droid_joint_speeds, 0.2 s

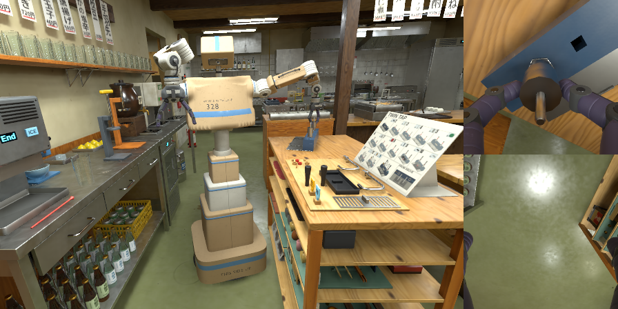R joints 129 6 -143 50 -83 58 29, 488 -283 1139, 0 0 -100, 0 100 0, 126, tips 0 -74 146, 0 74 147. L joints 132 56 74 91 70 21 -136, -10 688 982, 0 0 -100, 31 -95 0, 30, tips 0 24 146, 0 -23 146. Torso joints 528. Base. Camera 1482 -296 1296, -93 23 -30, 25 97 -4

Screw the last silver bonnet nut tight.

[0.00, 0.00, 0.00, 0.00, 0.00, 0.00, 0.00, 0.00, 0.000, 0.000, 0.000, 0.000, 0.000, 0.000, -0.19, 0.01, 0.01, -0.02, 0.16, -0.07, -1.17, 0.88, 0.000, 0.000, 0.000, 0.000, 0.000, 0.000, -0.001, 0.000, 0.000, 0.00]
